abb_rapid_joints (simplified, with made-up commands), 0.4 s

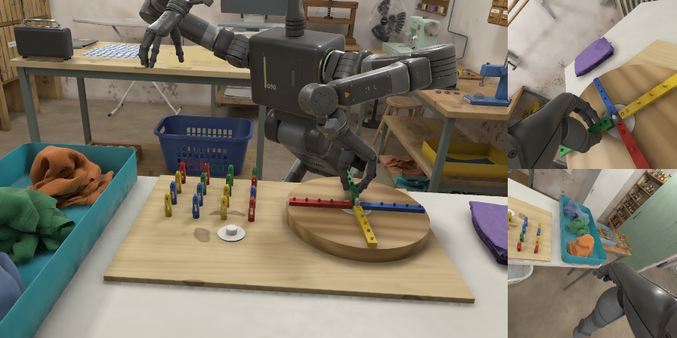R joints 135 53 -89 121 -90 91 -112, 437 -186 273, 0 0 -100, 100 0 0, 96, tips 15 -12 123, 21 106 124, 4 106 125, -13 107 122, -28 104 102. L joints 129 60 -127 102 91 -112 162, 418 434 78, 0 0 -100, 61 -79 0, 13, tips 15 -30 125, 24 -58 125, 6 -58 126, -10 -43 56, -22 -42 51. Torso joints 187. Base. Camera 1253 773 510, -72 -55 -42, -62 78 4
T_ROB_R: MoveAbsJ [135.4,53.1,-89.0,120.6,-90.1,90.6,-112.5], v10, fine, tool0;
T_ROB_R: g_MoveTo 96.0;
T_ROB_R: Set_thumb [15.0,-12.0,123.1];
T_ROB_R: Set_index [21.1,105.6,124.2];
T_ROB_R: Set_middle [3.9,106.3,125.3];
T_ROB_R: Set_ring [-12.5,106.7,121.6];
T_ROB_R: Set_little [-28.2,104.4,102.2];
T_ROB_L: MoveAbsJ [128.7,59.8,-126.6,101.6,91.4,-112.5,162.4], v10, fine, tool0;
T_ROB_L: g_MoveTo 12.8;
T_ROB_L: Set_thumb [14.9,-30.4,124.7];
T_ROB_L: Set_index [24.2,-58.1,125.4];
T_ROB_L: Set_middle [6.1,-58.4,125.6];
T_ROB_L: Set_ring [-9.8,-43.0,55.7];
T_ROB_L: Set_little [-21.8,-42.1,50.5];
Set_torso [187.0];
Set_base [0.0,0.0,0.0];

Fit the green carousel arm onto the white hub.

T_ROB_L: MoveAbsJ [127.4,59.2,-126.7,99.3,92.6,-112.8,160.5], v30, fine, tool0;
T_ROB_L: g_MoveTo 0.6;
T_ROB_L: Set_thumb [17.4,-49.4,118.7];
T_ROB_L: Set_index [22.5,-49.2,121.9];
T_ROB_L: Set_middle [5.5,-49.1,121.5];
T_ROB_L: Set_ring [-9.9,-43.3,55.5];
T_ROB_L: Set_little [-21.2,-41.3,50.9];
